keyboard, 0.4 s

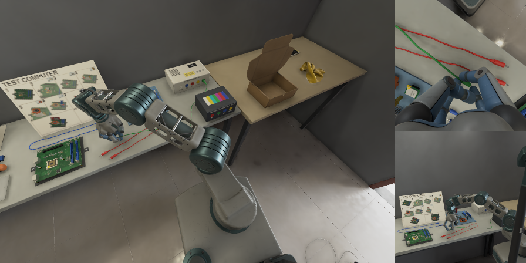R -405 687 439, 8 100 2, -97 8 -25, 0, tips 0 28 121, 10 0 155, 0 45 157, -11 0 155. Base. Camera 731, 0 82 57, 100 0 0

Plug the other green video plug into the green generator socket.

> d27 r47 w3 k1 e11 j6 middle 0 0 1
